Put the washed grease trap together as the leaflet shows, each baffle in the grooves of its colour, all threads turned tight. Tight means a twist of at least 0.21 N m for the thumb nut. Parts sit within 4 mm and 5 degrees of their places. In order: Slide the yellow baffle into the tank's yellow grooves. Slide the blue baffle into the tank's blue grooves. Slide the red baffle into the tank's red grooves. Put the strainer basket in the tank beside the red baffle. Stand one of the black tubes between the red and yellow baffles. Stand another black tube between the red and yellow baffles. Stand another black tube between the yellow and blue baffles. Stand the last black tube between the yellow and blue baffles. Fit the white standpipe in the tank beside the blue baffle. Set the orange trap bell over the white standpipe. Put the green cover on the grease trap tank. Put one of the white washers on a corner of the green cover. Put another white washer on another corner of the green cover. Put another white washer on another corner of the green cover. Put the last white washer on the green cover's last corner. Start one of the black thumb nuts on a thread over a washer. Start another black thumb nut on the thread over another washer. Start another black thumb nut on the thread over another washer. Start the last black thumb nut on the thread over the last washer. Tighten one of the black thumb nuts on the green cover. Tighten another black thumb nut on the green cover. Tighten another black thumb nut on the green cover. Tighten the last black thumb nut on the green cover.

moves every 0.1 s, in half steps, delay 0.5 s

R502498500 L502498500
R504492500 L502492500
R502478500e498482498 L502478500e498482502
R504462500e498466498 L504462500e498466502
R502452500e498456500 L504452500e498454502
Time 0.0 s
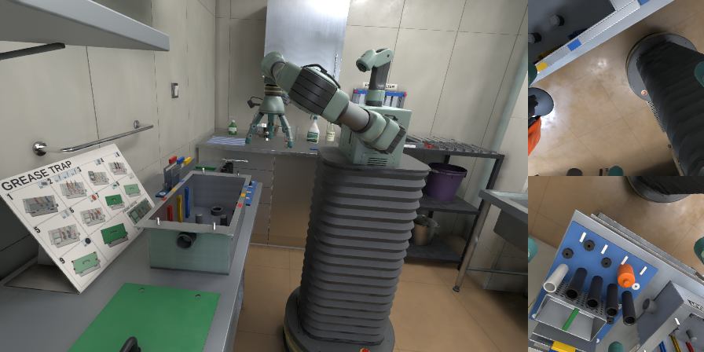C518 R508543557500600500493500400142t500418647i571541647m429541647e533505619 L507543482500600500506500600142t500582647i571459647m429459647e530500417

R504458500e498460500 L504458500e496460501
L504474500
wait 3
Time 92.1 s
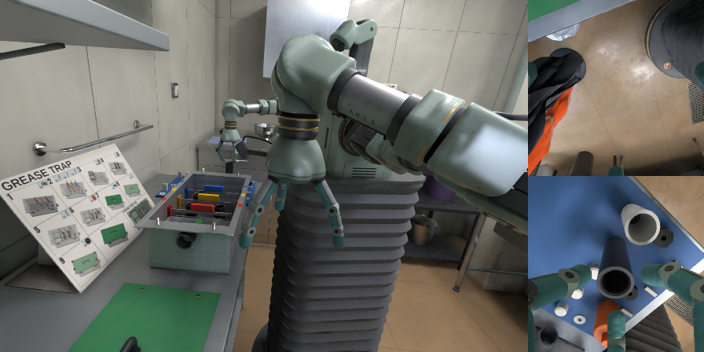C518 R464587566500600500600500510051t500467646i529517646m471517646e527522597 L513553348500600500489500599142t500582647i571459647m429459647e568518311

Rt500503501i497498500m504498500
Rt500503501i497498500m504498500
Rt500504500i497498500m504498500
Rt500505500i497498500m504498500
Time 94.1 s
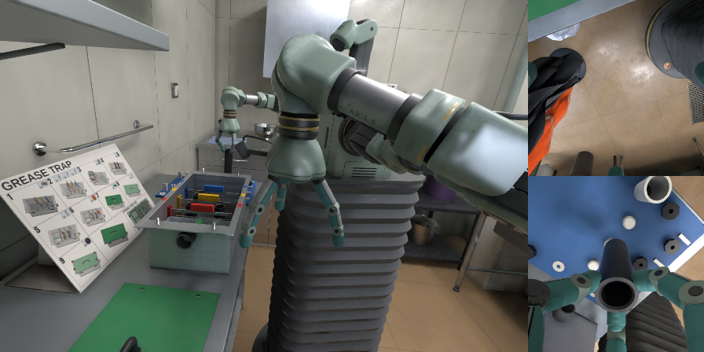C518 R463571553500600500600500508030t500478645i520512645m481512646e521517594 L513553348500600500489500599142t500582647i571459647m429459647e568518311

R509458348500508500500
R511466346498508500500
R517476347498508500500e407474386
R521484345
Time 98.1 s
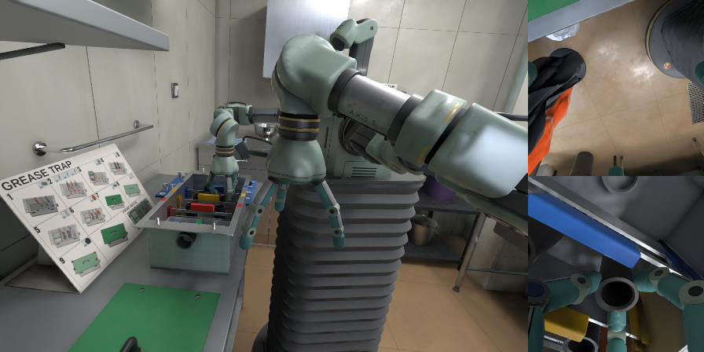C518 R471592463501600499600499494030t500478645i520513645m481512646e468530533 L513553347500600500489500599142t500582647i571459647m429459647e568518311

R501436526t500497500i503502500m497502500
R499430554500502500500t500494500i505502500m494503500
R498428582500504500500m495503500
R494432612500506500500
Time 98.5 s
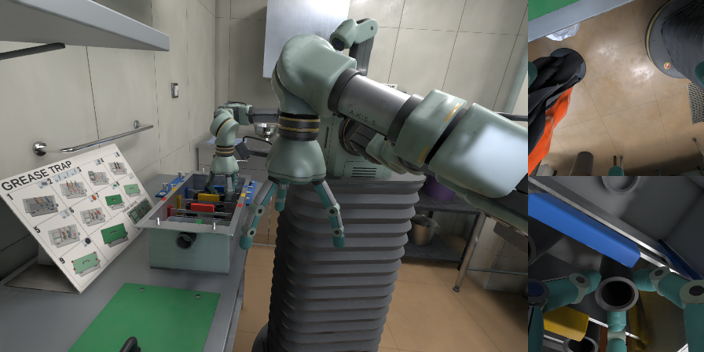C518 R471592463501600499600499494032t500476646i521513646m480512646e468529533 L513553347500600500489500599142t500582647i571459647m429459647e568518311

R493440634500506500500
R492450648500506500500
R491460654502506500500t500500501
R491472658502508500500
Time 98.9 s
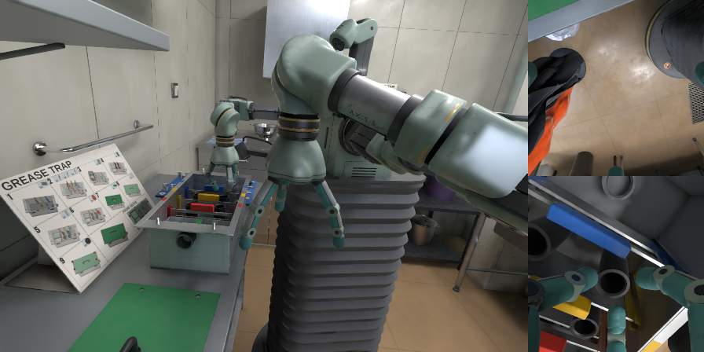C518 R471583465501600499600499494041t500472646i524515646m476514646e468524536 L513553347500600500489500599142t500582647i571459647m429459647e568518311

R491484658502508500500
R488494660500508500500
R488504660500508500500
R486514660500510500500
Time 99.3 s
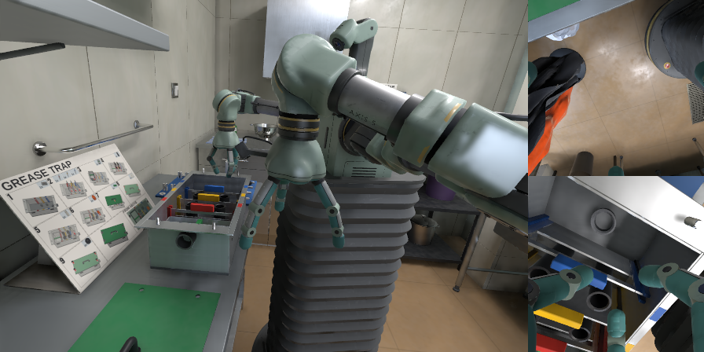C518 R470574483501600499600499491047t500468646i527516646m473516646e476517554 L513553348500600500489500599142t500582647i571459647m429459647e568517311

R487520658502510500500
R487528658502510500500
R487532656502508502500
R487536656502508502500
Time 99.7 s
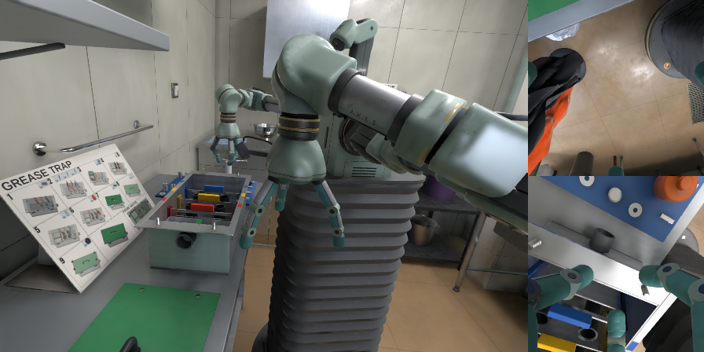C518 R468571507501600499599499487047t500468647i527516646m473516646e491515574 L513553347500600500489500599142t500582647i571459647m429459647e568518311

R487536656502508502500
R489538656502508500500
R489540654
R490544646502506500500
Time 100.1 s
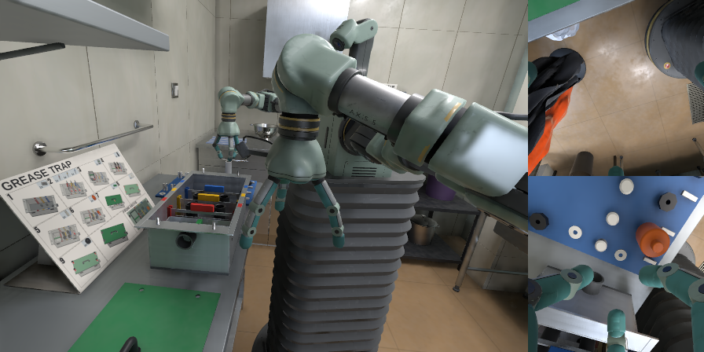C518 R466573531501600499598499482047t500468647i527516646m473516646e508517587 L513553348500600500489500599142t500582647i571459647m429459647e568518311

R490544632
R493538602
R495532570
R499520540
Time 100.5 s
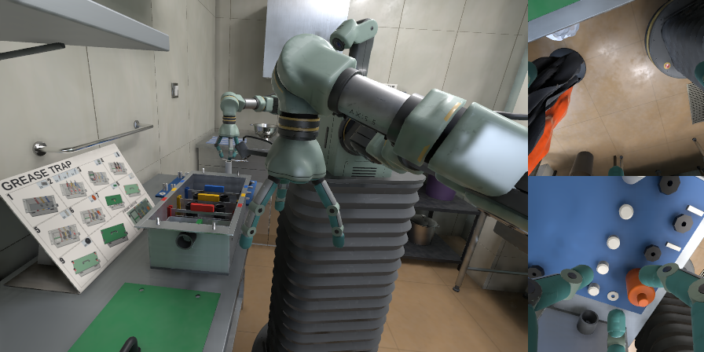C518 R463579555500600499598500478047t500468647i527516646m473516646e521520595 L513553348500600500489500599142t500582647i571459647m429459647e568518311

hold
R501502506500502502500
hold
hold
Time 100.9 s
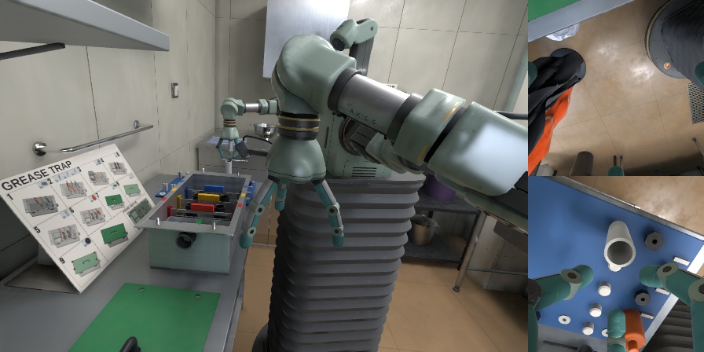C518 R462586575500600500597499476047t500468647i527516646m473516646e528523597 L513553348500600500489500599142t500582647i571459647m429459647e568518311

R502498498500500500500
hold
hold
R502514498t500505500i497498501m504497501
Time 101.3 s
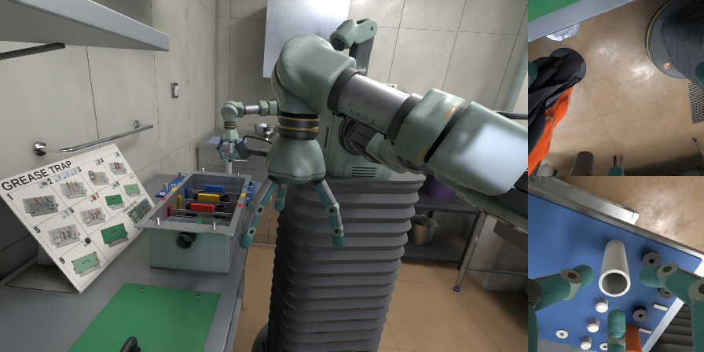C518 R461589580500600500597500475047t500468647i527516646m473516646e529523597 L513553348500600500489500599142t500582647i571459647m429459647e568517311

R502526496m504497501
R502528496t500506500i496498500m504497500
Rt500505500i495497500m506497500
Rt500505500i495497500m506497500
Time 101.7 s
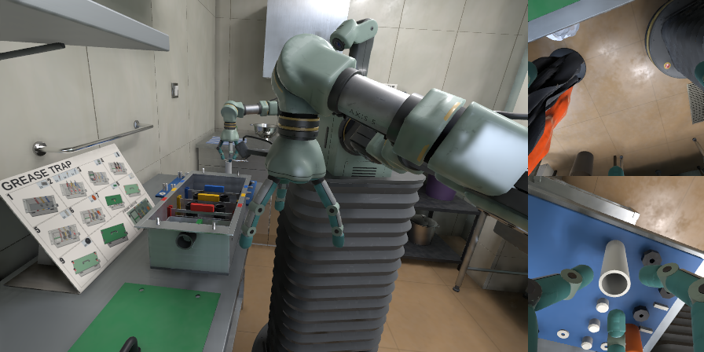C518 R461589580500600500597500475047t500468647i527516646m473516646e529523598 L513553348500600500489500599142t500582647i571459647m429459647e568517311

Rt500505500i496497500m505497500
Rt500505500i495497500m505497500
Rt500501500i495497500m502499500
Rt500507497i491495496m510494495
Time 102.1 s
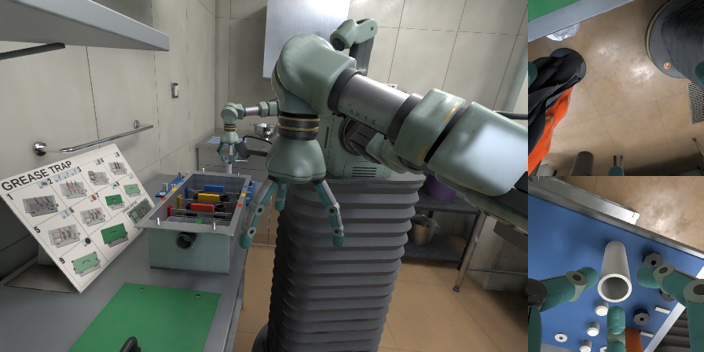C518 R461592580500600500597500475039t500473647i525515647m476514647e529524597 L513553348500600500489500599142t500582647i571459647m429459647e568517311

R502496500t500520490i477486485m525485484
R502482500t500531481i465480471m536479470
R502466500t500533479i463479468m538478467
R502454496i463479470
